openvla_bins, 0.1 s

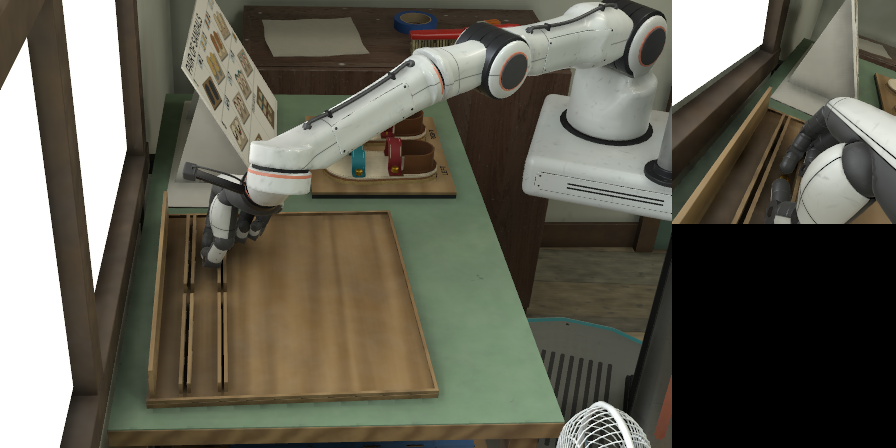R -205 50 1596, -37 80 47, -10 -54 84, 1, tips 26 50 155, 26 82 157, 9 62 105, -14 57 94, -31 55 85. Base. Camera 923, 4 -84 -54

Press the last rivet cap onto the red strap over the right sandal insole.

128 128 128 128 128 128 0 128 129 127 128 127 128 128 128 128 128 128 128 128 128 128 128 128 128
